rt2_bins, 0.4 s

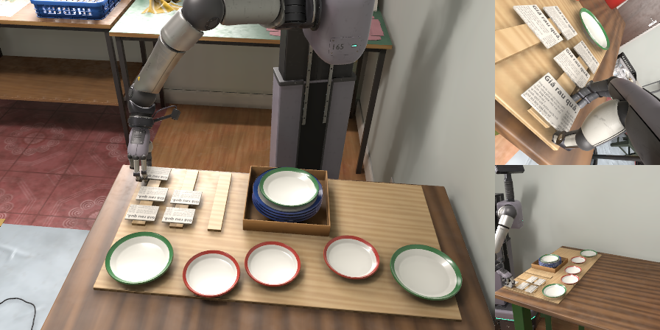R 259 -559 26, 0 0 -100, 97 -26 0, 48, tips 13 9 105, 20 69 105, 5 69 105, -8 34 53. Base. Camera 1228 -450 796, -77 13 -62, 16 99 1

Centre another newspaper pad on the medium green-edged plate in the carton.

0 135 134 154 127 129 128 151 128 128 128 128 128 128 128 128 128 128 128 127 128 128 128
